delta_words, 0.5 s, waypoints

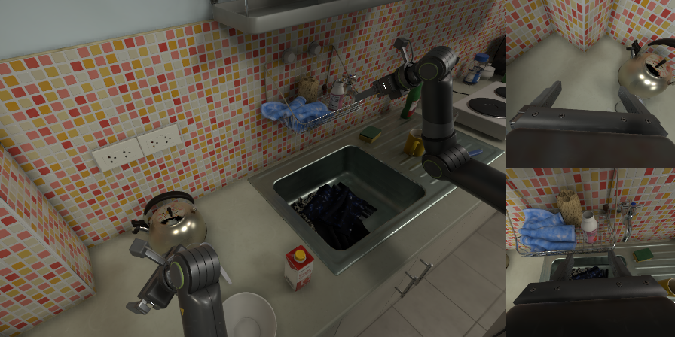R 338 394 782, -42 64 64, 83 0 55, 65. L -253 564 280, -66 71 26, 37 0 93, 110. Camera 759, -3 66 75, 100 5 0

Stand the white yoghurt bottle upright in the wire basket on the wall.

done
